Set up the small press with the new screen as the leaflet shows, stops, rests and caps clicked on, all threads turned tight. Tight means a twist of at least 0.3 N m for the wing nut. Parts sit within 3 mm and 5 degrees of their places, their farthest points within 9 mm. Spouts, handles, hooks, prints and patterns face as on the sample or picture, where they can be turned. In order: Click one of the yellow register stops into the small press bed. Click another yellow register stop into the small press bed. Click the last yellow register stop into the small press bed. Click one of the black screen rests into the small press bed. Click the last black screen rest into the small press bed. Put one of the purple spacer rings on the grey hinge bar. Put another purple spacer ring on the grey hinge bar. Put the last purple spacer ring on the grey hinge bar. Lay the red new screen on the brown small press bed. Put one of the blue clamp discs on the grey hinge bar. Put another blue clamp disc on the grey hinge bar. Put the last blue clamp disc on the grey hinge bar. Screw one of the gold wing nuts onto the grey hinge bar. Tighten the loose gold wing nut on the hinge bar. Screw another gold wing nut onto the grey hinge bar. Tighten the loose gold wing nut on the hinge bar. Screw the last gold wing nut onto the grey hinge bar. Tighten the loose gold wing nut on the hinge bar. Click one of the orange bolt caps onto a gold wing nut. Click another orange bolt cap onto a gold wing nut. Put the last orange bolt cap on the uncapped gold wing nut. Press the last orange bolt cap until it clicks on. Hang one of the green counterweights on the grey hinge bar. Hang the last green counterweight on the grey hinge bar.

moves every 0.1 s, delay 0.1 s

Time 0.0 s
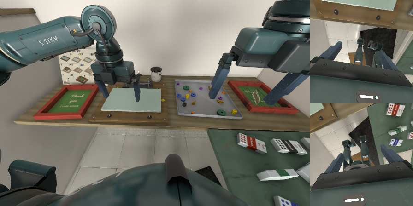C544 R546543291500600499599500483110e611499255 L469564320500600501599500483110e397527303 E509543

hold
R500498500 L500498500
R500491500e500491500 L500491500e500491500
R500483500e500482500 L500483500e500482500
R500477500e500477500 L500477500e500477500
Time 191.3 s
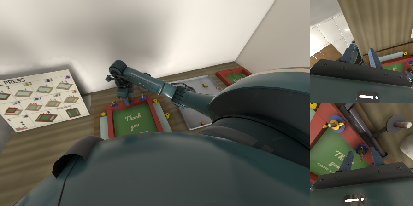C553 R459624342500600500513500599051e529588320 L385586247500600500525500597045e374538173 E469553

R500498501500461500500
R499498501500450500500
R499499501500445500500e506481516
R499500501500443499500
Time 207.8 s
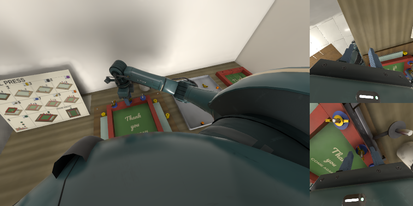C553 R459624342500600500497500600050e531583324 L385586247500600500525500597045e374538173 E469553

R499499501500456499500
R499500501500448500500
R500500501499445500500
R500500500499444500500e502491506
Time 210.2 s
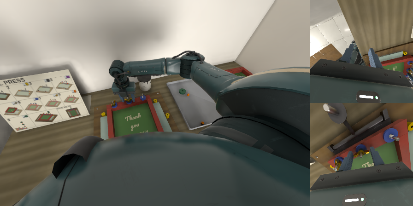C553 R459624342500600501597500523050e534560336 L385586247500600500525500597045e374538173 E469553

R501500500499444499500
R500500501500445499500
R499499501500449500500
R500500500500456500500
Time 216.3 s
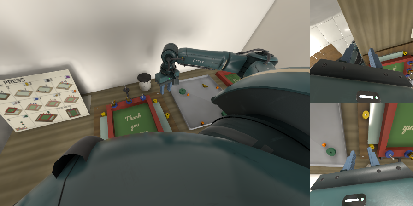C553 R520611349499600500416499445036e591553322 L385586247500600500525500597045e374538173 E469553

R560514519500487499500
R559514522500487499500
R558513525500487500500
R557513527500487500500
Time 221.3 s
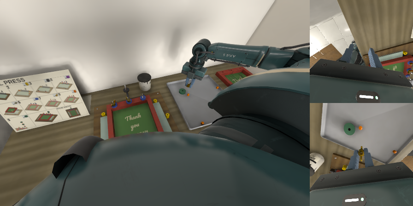C553 R542609356500600500591500458016e603545313 L385586247500600500525500597045e374538173 E469553

R441487484500455500500
R440488486499455500500
R440488490499456500500
R439488493500458500500
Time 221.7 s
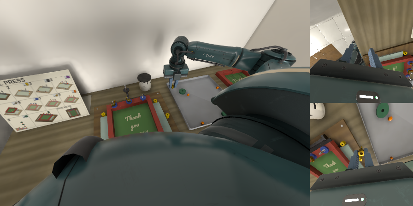C553 R516604350500600500597500524016e587553325 L385586247500600500525500597045e374538173 E469553

R439488496500459500500
R440490498500462500500
R442494499500466500500
R450501500500471500500
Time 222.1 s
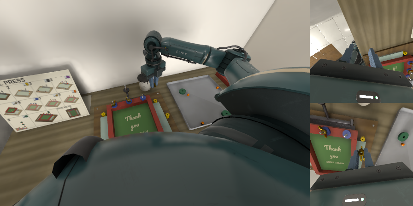C553 R490600349500600500569500573016e563556335 L385586247500600500525500597045e374538173 E469553

R461510501500478500500
R475515501500486501500
R488515500500493501500
R496511500
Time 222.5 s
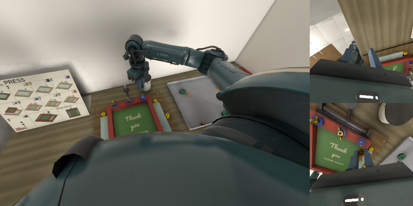C553 R479605349500600500550500587016e552558336 L385586247500600500525500597045e374538173 E469553

hold
hold
hold
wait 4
R502510500
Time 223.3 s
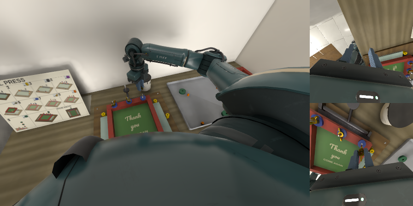C553 R478606349500600500550500587016e552559336 L385586247500600500525500597045e374538173 E469553

R503520499
R503525499
R502524499
R501522499
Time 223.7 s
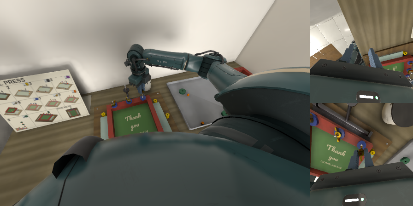C553 R479614349500600500550500587016e553563335 L385586247500600500525500597045e374538173 E469553

R501520500
R500518500
R500514500
R500508500
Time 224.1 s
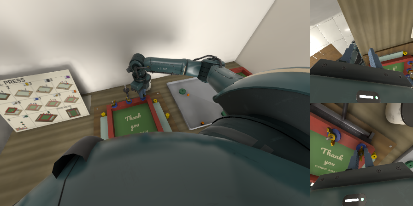C553 R479622349500600500550500587016e553565334 L385586247500600500525500597045e374538173 E469553

R500503500
hold
hold
R500503500501516500500
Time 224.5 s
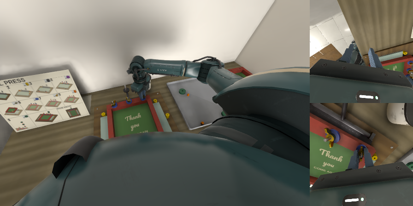C553 R479623349500600500550500587016e553566334 L385586247500600500525500597045e374538173 E469553

R500503500501534500500
R501503500500546500500
R501503500500553500500
R501503500501556500500
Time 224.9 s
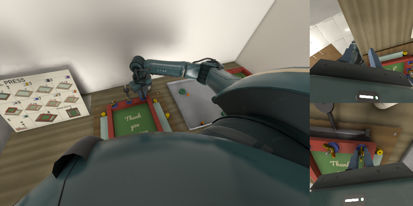C553 R479623349500600500591500542016e553568333 L385586247500600500525500597045e374538173 E469553

R501503500501556500500
R501503500500556501500
R501503500500557501500
R501503500500557500500
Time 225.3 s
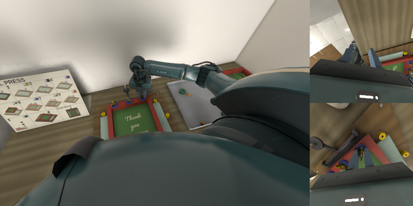C553 R479623349500600500596500472016e553570332 L385586247500600500525500597045e374538173 E469553

R501503499500557500500
R501503499501557500500
R501503499501557500500
R501503499500557501500e498514493
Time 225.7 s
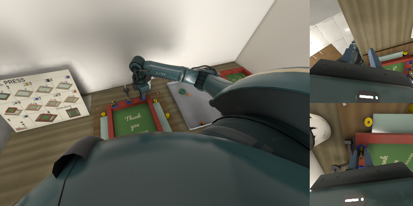C553 R479623349500600500534500406016e552575330 L385586247500600500525500597045e374538173 E469553

R501503499500557501500
R501503499501557500500
R501503499500556500500
R500503499500556500500
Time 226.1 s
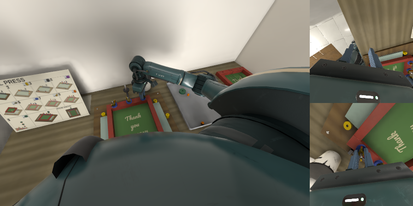C553 R479623349500600500463500407016e551578328 L385586247500600500525500597045e374538173 E469553

R500503499501557500500e498508495
R500503499501557500500
R500503499500557500500e500502498
R500503499500557500500e501500500
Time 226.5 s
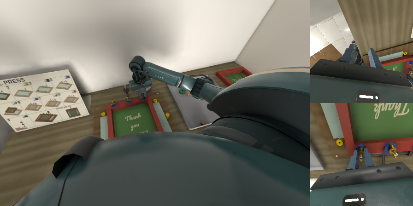C553 R479623349500600500403500475016e549582326 L385586247500600500525500597045e374538173 E469553

R500503499500556500500e501499500
R500503499500556500500e500502498
R500503499501557501500e501501499
R500503499501557501500
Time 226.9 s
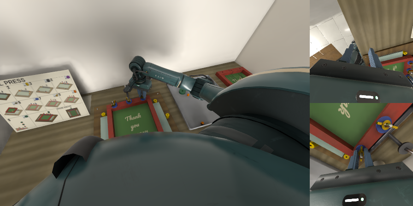C553 R479623349500600500411500545016e549582326 L385586247500600500525500597045e374538173 E469553

R500503499500556500500e501501499
R500503499500556500500
R500503499500555501500
R500503499500546501500
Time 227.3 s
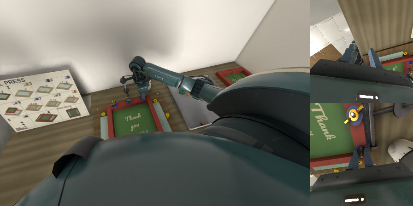C553 R479623349500600500482500598016e549584325 L385586247500600500525500597045e374538173 E469553

R500503499500537500500
R500503499500530500500e488522483
R500503499500518500500e487523481
hold
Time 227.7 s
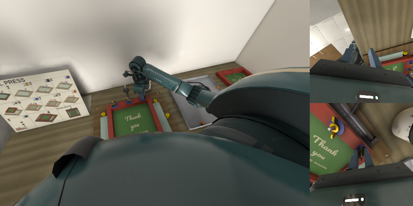C553 R479623349500600500525500597016e544590319 L385586247500600500525500597045e374538173 E469553

hold
hold
R501503499500500500535
hold
hold
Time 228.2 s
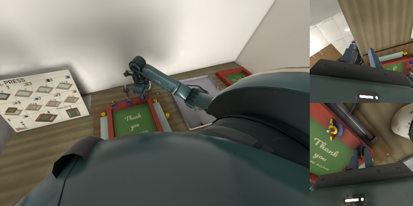C553 R479624349500600500525500597020e544591319 L385586247500600500525500597045e374538173 E469553

hold
hold
hold
R499499500500492500500
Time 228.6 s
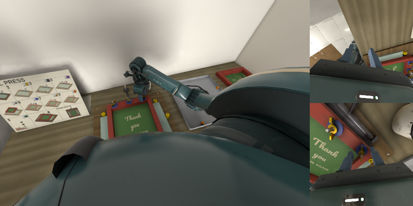C553 R480624349500600500525500597051e545591318 L385586247500600500525500597045e374538173 E469553

R499498500500476500500
R500498501500461500500
R500499501500450500500e512481516
R499500500500445500500e514472521
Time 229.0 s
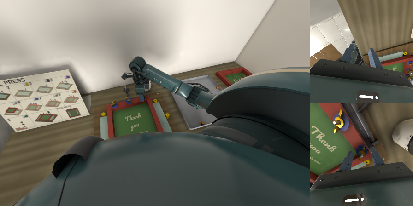C553 R479623349500600500484500599051e548586323 L385586247500600500525500597045e374538173 E469553

R500500500500444499500
R501500500499443499500
R500500500499443500500
R500500500499444500500
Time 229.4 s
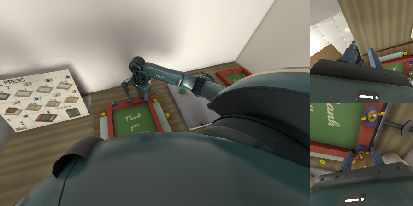C553 R479624349500600500416500554051e551578328 L385586247500600500525500597045e374538173 E469553

R500500500500444500500
R500499500500443500500
R500499500500443500500
R500500500500443499500
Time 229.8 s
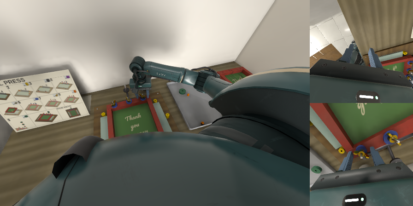C553 R479624349500600500401500484051e552574330 L385586247500600500525500597045e374538173 E469553

R499500500500443499500
R500500500499443499500
R500500500499443500500
R501500500499444500500
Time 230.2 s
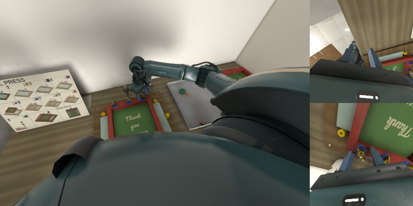C553 R479624349500600500456500410051e553569333 L385586247500600500525500597045e374538173 E469553

R500500500500444500500
R500500500500443500500
R500500500500443499500
R500500500500443499500
